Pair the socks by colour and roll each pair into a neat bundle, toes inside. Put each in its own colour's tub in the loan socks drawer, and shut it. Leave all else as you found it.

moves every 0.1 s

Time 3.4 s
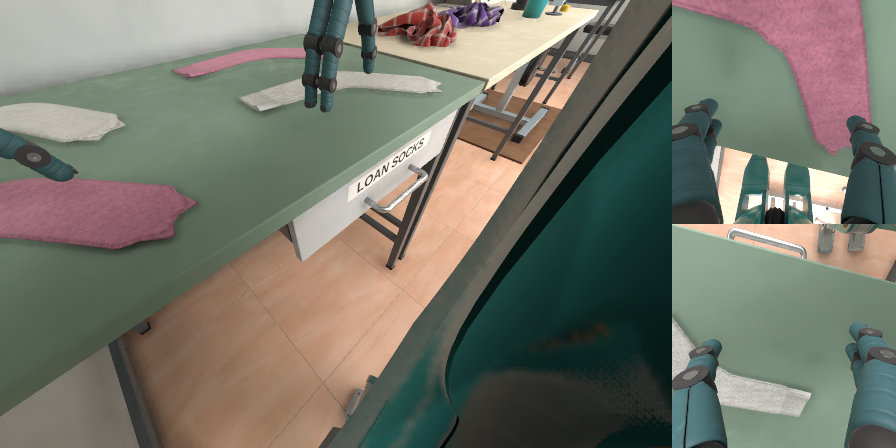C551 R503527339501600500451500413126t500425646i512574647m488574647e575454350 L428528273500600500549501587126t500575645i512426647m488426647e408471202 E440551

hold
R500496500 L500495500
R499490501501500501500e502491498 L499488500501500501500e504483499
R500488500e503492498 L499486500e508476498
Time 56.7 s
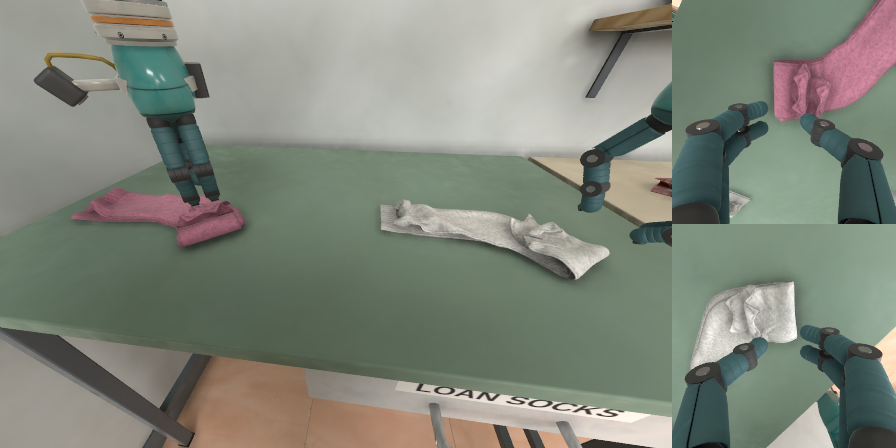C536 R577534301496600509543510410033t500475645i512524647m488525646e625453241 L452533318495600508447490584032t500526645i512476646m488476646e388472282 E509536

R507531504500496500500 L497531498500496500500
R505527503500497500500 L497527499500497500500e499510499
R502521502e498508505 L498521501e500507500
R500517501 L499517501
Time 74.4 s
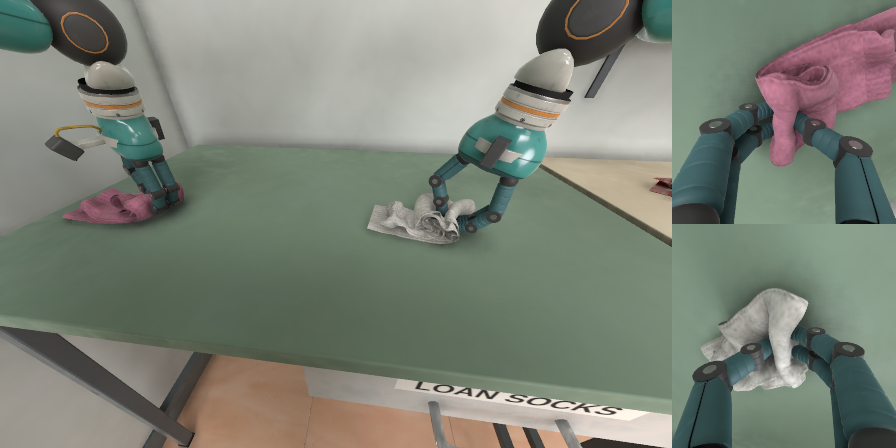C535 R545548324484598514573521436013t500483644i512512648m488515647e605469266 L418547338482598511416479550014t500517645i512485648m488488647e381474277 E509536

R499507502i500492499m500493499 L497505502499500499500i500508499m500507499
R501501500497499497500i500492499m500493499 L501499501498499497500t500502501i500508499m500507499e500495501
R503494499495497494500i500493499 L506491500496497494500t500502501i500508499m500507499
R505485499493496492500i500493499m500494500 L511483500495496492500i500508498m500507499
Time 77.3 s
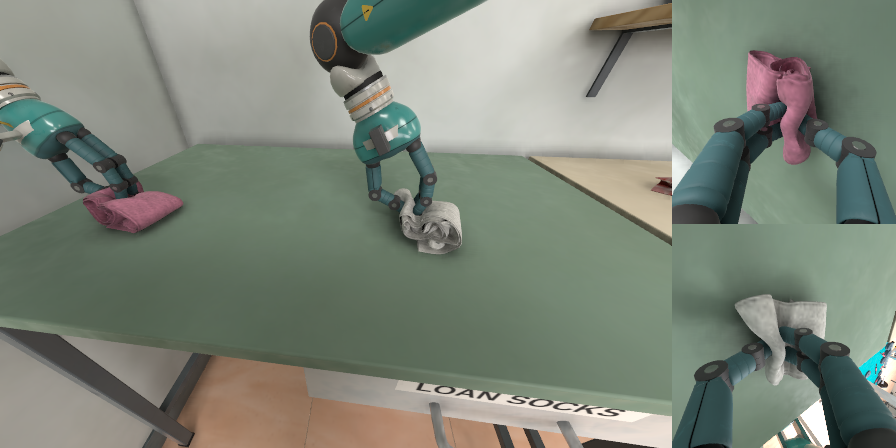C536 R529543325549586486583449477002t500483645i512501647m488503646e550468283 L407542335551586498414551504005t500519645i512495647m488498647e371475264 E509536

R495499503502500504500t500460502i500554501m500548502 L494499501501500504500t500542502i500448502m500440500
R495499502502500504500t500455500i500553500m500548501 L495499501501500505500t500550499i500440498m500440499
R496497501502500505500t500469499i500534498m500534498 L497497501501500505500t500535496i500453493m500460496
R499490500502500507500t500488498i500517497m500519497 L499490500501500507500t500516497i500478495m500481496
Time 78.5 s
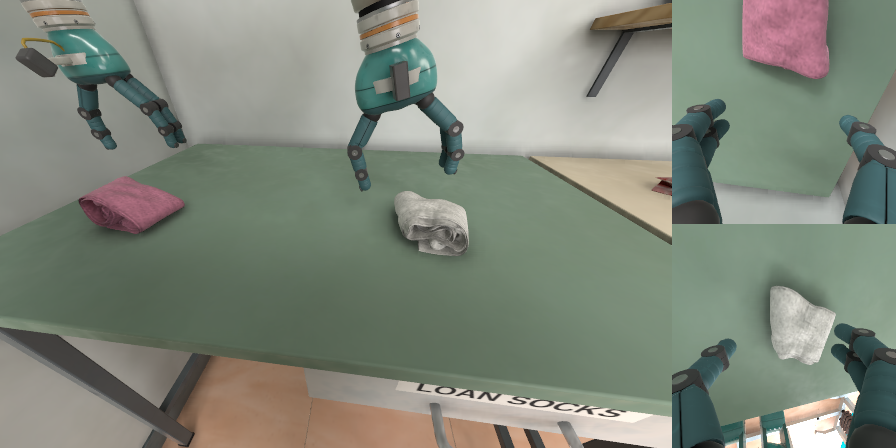C536 R523531326528596504596472500100t500441645i512558646m488558647e566456282 L412525354506599508401505509116t500567645i512434646m488434647e384466279 E509536

R496499499501482499500 L519490542505502514500
R496499499501482498500 L516492536505502512500
R495499499500481498500 L511495528504501509500
R495499499500481498500 L506497515503501505500
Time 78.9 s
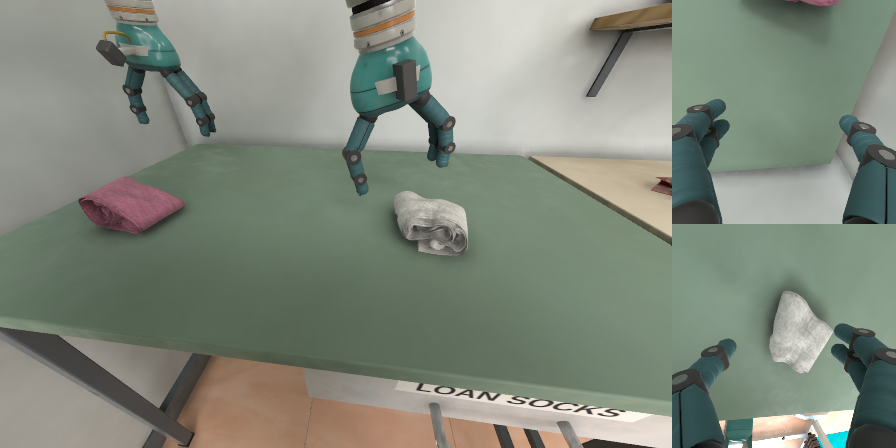C536 R521530326528595513591470527100t500441645i512558646m488558647e567455282 L419521370488598514402487511116t500567645i512434646m488434647e401465291 E509536

R495499499501481498500
R494499499501481499500
R494499500501482499500 L499501500
R495500500501482498500
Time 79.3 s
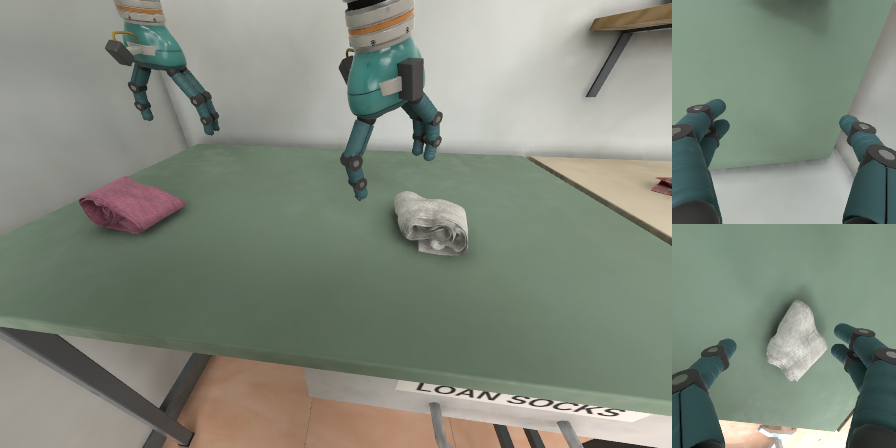C536 R519530326525594522579467551100t500441645i512558646m488558647e569453282 L419521372487598516402485512116t500567645i512434646m488434647e402465292 E509536

R495500500500481498500
R495500499500481498500
R495500499501481499500
R495500499501482499500
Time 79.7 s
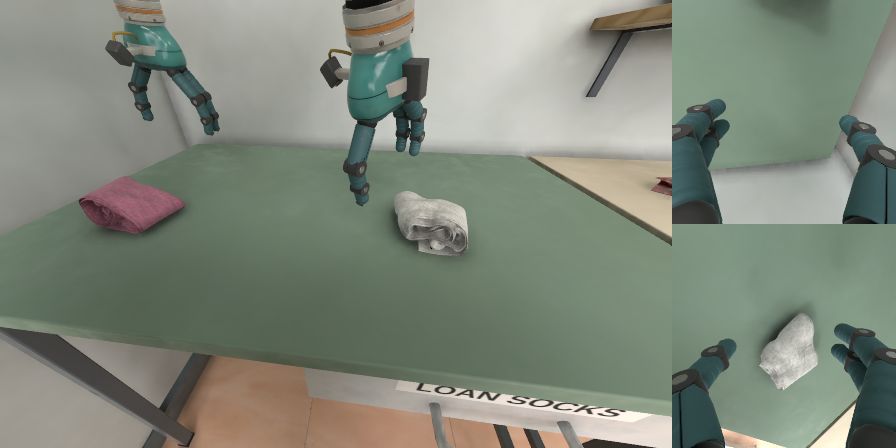C536 R516530326520593530560464571100t500441645i512558646m488558647e571452281 L419521372487598516402485512116t500567645i512434646m488434647e402465292 E509536

R494499500501482498500
R494499500500481498500
R494499500500481498500e504494498
R495500500501481499500
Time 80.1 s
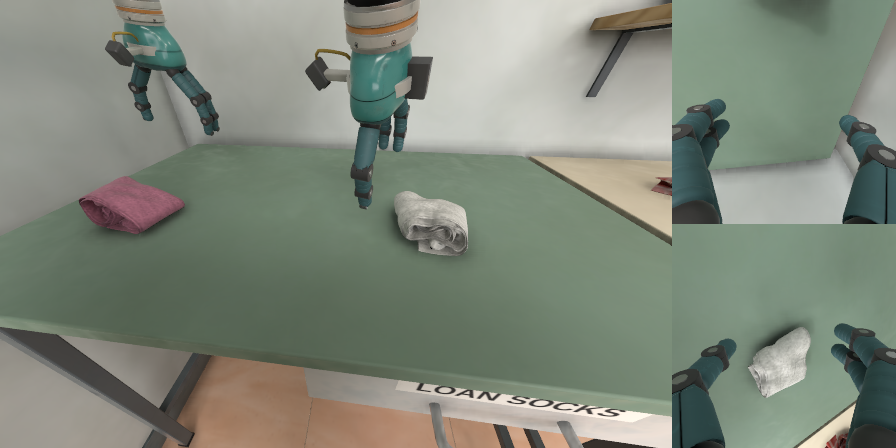C536 R514529326513593535537462585100t500441645i512558646m488558647e572450281 L419521372487598516402485512116t500567645i512434646m488434647e402465292 E509536

R495500500501482499500
R496500500500485499500
R497499500500488499500
R498499500
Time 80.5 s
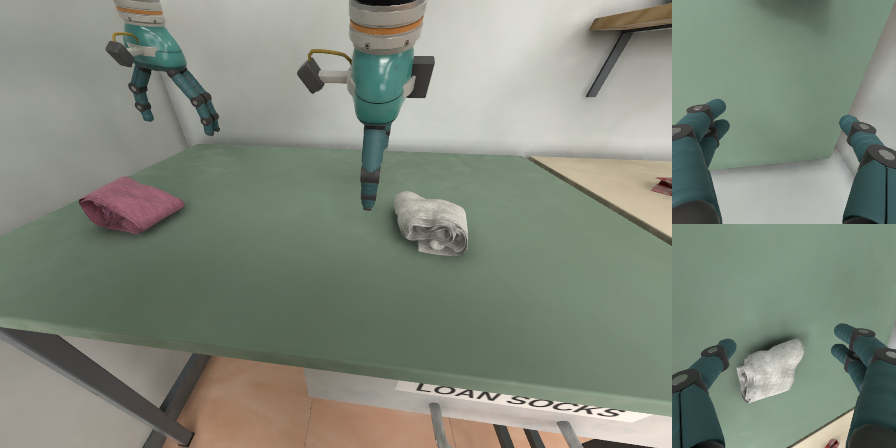C536 R512529326506592538515461591100t500441645i512558646m488558647e574450280 L419521372487598516402485512116t500567645i512434646m488434647e402465292 E509536

R500500500500498500500
hold
hold
hold
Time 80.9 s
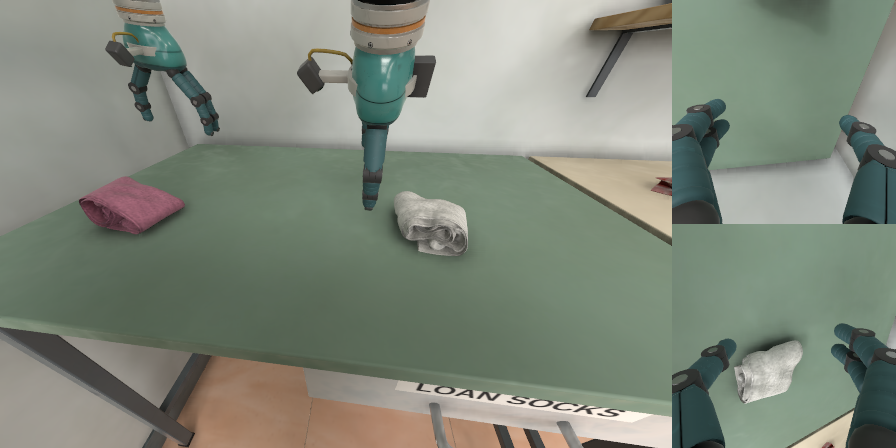C536 R512529326505592538513461591100t500441645i512558646m488558647e575450280 L419521372487598516402485512116t500567645i512434646m488434647e402465292 E509536

B495498500
B487494500
B477489501
B468485501
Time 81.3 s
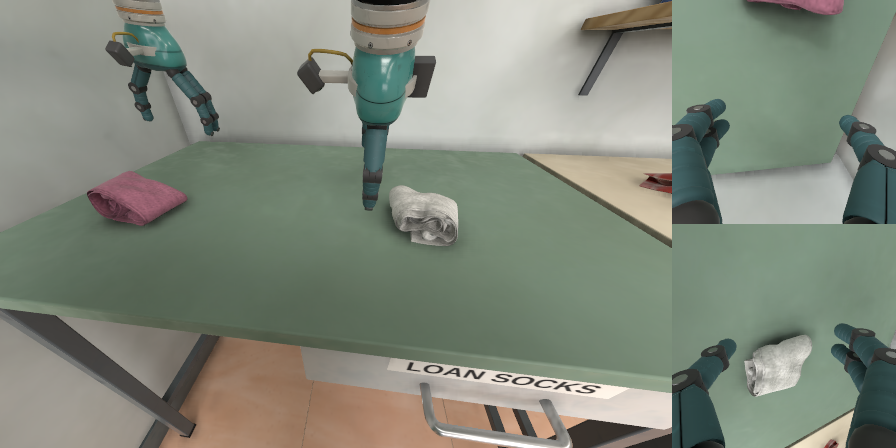C536 R512529326505592538513462591100t500441645i512558646m488558647e574450281 L419521372487598516402485512116t500567645i512434646m488434647e402465293 E509536

B460481501
B453478502
B448476502
B444474502
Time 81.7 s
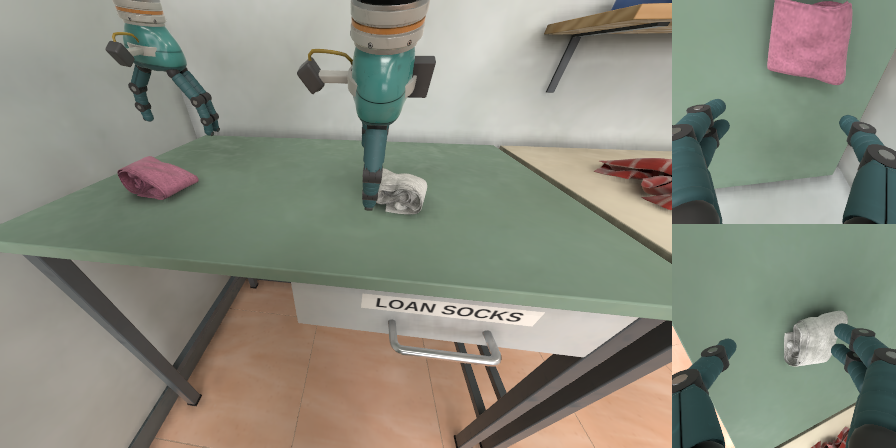C536 R512529326505592538513461591100t500441645i512558646m488558647e574450283 L419521372487598516402485512116t500567645i512434646m488434647e402465295 E509536

B441472502
B439471502
R500500499 B439472502
B441473502
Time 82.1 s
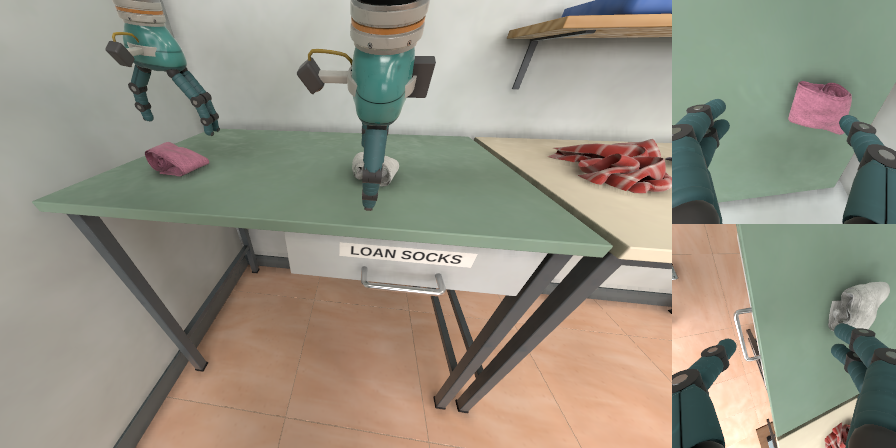C536 R511529326505592538513461591100t500441645i512558646m488558647e574450284 L419521372487598516402485512116t500567645i512434646m488434647e401465296 E509536

B445474502
B450476502
B456479502
B463483501
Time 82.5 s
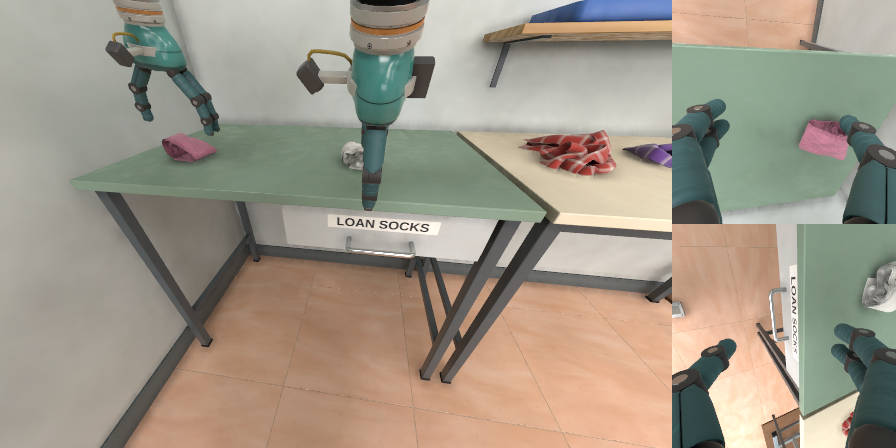C535 R511529326505592539513461591100t500441645i512558646m488558647e574450283 L419521372487598516402485512116t500567645i512434646m488434647e402465295 E509536

B471487501
B480490501
B489495501
hold
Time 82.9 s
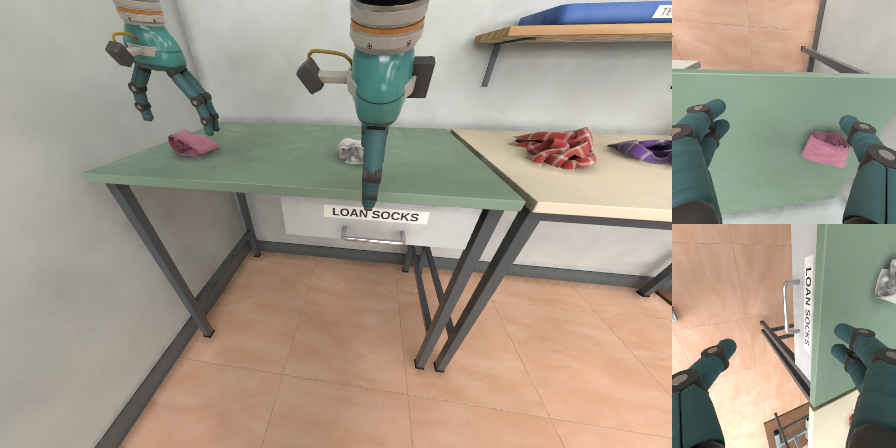C535 R511529326505592539513461591100t500441645i512558646m488558647e574450281 L419521372487598516402485511116t500567645i512434646m488434647e402465293 E509536

hold
hold
hold
hold
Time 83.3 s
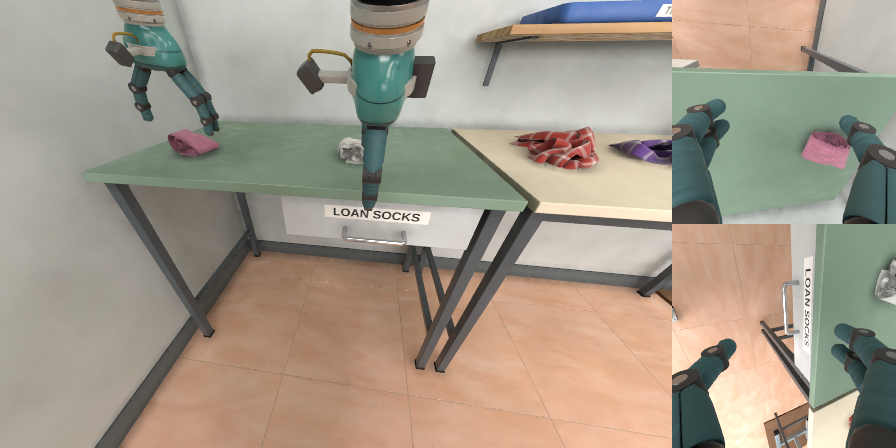C536 R511529326505592538513461591100t500441645i512558646m488558647e575450280 L419521372487598516402485512116t500567645i512434646m488434647e402465292 E509536

hold
hold
hold
hold
hold
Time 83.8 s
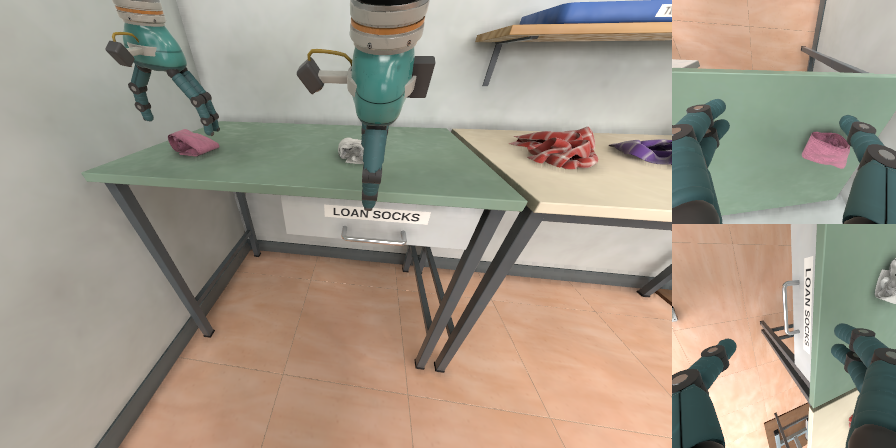C536 R511529326505592538513461591100t500441645i512558646m488558647e575450280 L419521372487598516402485512116t500567645i512434646m488434647e402465292 E509536

R502512500
R504526500
R506539501
R508545501
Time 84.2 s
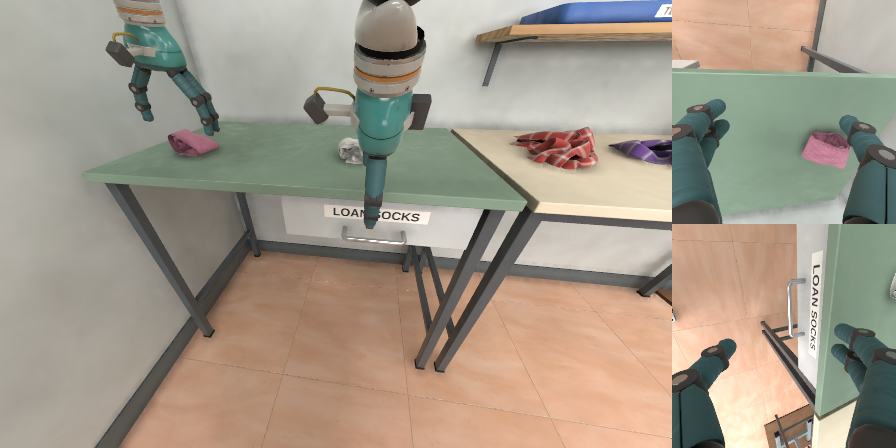C536 R512537326505592538513461591100t500441645i512558646m488558647e575456281 L419521372487598516402485512116t500567645i512434646m488434647e402465292 E509536

R508548500
R508547501
R508547503
R507545506
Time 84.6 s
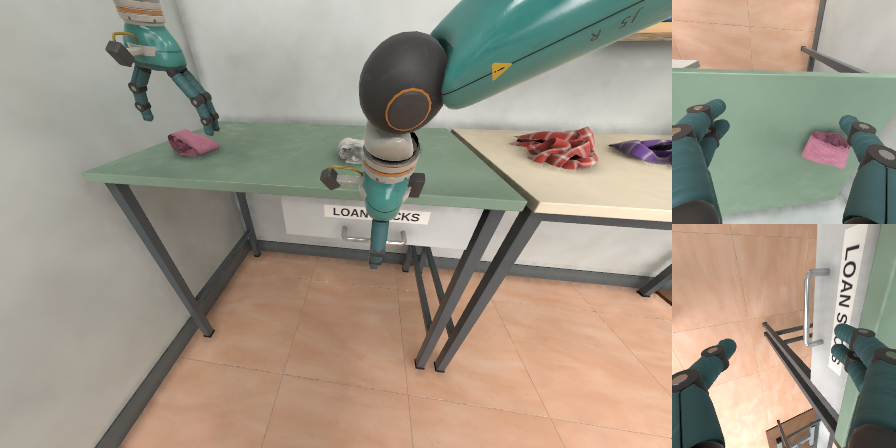C536 R516560326505592538513462591100t500441645i512558646m488558647e574469281 L419521372487598516402485512116t500567645i512434646m488434647e402465292 E509536

R506538512
R504529517
R504525520
R504525519
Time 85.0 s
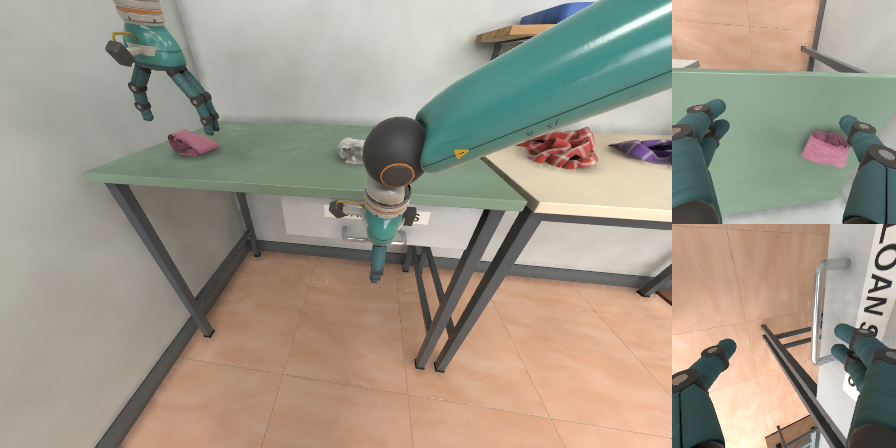C536 R518573332505592538513462591100t500441645i512558646m488558647e570480280 L419521372487598516402485512116t500567645i512434646m488434647e402465292 E509536

R503523514
R501521509
R501520505
R500519502
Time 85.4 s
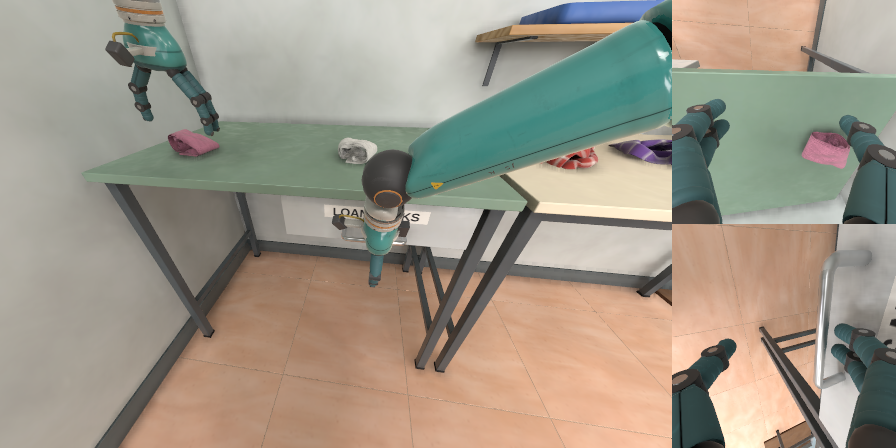C536 R519584338505592538513462591100t500441645i512558646m488558647e565487279 L419521372487598516402485512116t500567645i512434646m488434647e402465292 E509536

R500516501
R500513500
R500507499
hold
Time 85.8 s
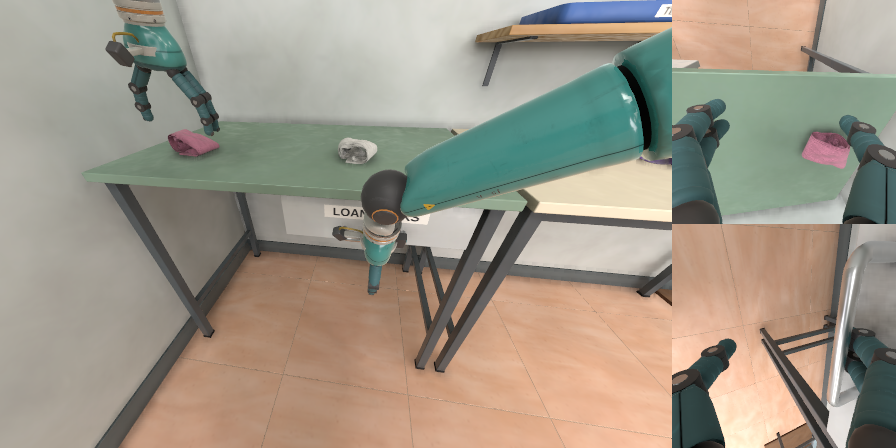C536 R519590338505592538513461591100t500441645i512558646m488558646e563491278 L419521372487598516402485512116t500567645i512434646m488434647e402465292 E509536

hold
hold
hold
R499500496
R498500490
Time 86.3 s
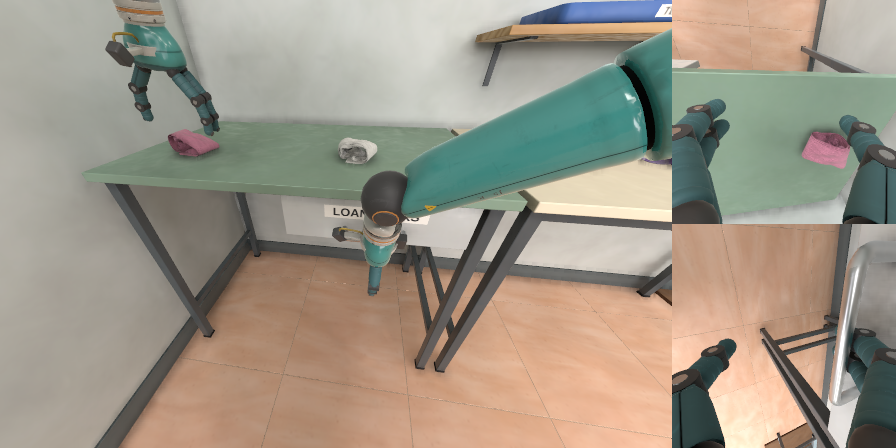C536 R519590337505592539513461591102t500441645i512560646m488560646e564491278 L419521372487598516402485512116t500567645i512434646m488434647e402465292 E509536

R498501485
R496502479i500496501m500496501
R495501469499500500500m500493502
R493500461498500500500i500492502m500491502
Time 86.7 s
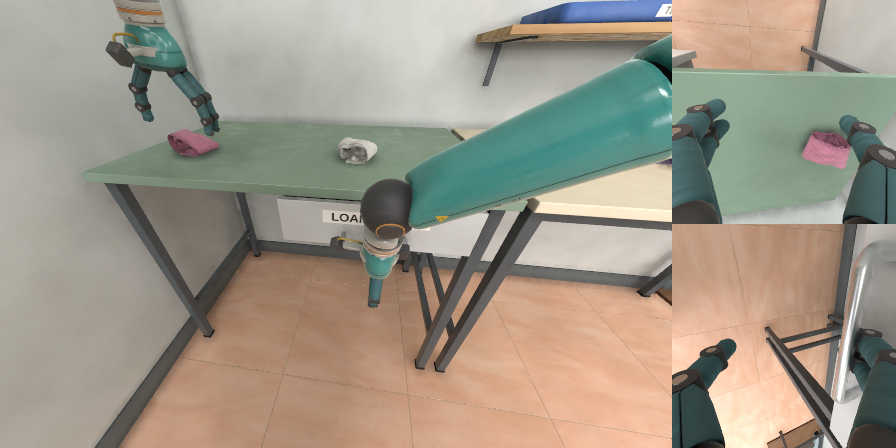C536 R518590328505593537513463592106t500441645i512564645m488565645e567490278 L419521372487598516402485512116t500567645i512434646m488434647e402465292 E509536

R492500455497500500500i500490502m500489502
R492499453497500501500i500489502m500488502
R492499452497500501500i500488502m500487502
R492500451496500501500i500488502m500487502
